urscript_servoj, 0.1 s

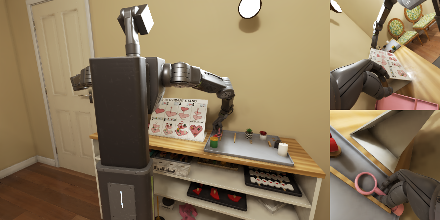R joints 73 50 -114 44 137 -53 -99, 530 -453 23, -2 -27 -96, 30 92 -26, 8, tips 12 28 104, 20 48 105, 5 48 105, -8 33 49, -18 34 44. L joints 75 57 -72 90 124 -75 -68, 502 201 272, 0 -17 -99, 10 98 -17, 20, tips 13 -23 104, 20 -55 105, 6 -55 105, -8 -33 55, -18 -33 50. Torso joints 769. Base. Camera -692 -288 463, 96 19 -22, 19 -98 -2
servoj([1.2658, 0.8773, -1.9840, 0.7744, 2.3967, -0.9251, -1.7342]) # right
rq_move(230) # right
set_thumb([0.012, 0.028, 0.104]) # right
set_index([0.020, 0.048, 0.105]) # right
set_middle([0.005, 0.048, 0.105]) # right
set_ring([-0.008, 0.033, 0.049]) # right
set_little([-0.018, 0.034, 0.044]) # right
servoj([1.3071, 0.9875, -1.2517, 1.5653, 2.1616, -1.3032, -1.1947]) # left
rq_move(192) # left
set_thumb([0.013, -0.023, 0.104]) # left
set_index([0.020, -0.055, 0.105]) # left
set_middle([0.006, -0.055, 0.105]) # left
set_ring([-0.008, -0.033, 0.055]) # left
set_little([-0.018, -0.033, 0.050]) # left
set_torso([0.769])
set_base([0.000, 0.000, 0.0000])

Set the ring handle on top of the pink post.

servoj([1.2670, 0.8765, -1.9832, 0.7786, 2.3949, -0.9232, -1.7301]) # right
rq_move(226) # right
set_thumb([0.012, 0.027, 0.104]) # right
set_index([0.020, 0.050, 0.105]) # right
set_middle([0.005, 0.050, 0.105]) # right
set_ring([-0.008, 0.033, 0.050]) # right
set_little([-0.018, 0.034, 0.045]) # right
servoj([1.3072, 0.9887, -1.2515, 1.5672, 2.1617, -1.3028, -1.1941]) # left
rq_move(191) # left
set_index([0.020, -0.056, 0.105]) # left
